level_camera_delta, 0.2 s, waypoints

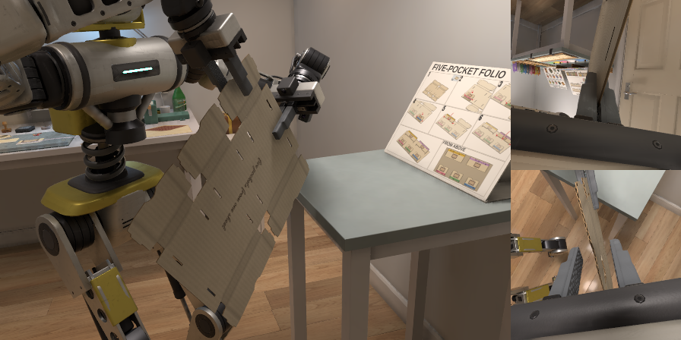R -40 94 707, 38 84 39, 81 -10 -58, 35. L 28 194 786, -45 53 -72, 81 -9 -58, 1. Camera 1191, -2 33 95, 100 6 0

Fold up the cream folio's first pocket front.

R500500500500500500466 L500500500500500500499
